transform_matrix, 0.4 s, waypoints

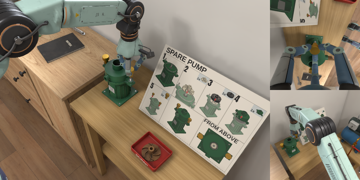R 613 73 977, -1 -1 -100, -98 19 1, 23, tips 0 -20 145, 17 10 145, -17 10 145. Camera 274 -511 1625, 34 56 -75, 84 -54 -2
matrix: -0.185 -0.983 -0.009 0.613 -0.983 0.185 -0.006 0.073 0.008 0.008 -1.000 0.977; gripper: 0.023; thumb: 0.000 -0.020 0.145; index: 0.017 0.010 0.145; middle: -0.017 0.010 0.145

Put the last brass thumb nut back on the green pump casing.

matrix: -0.161 -0.987 -0.004 0.613 -0.987 0.161 0.000 0.074 0.001 0.004 -1.000 0.970; gripper: 0.009; thumb: 0.000 -0.001 0.136; index: -0.007 -0.005 0.129; middle: 0.007 -0.003 0.130
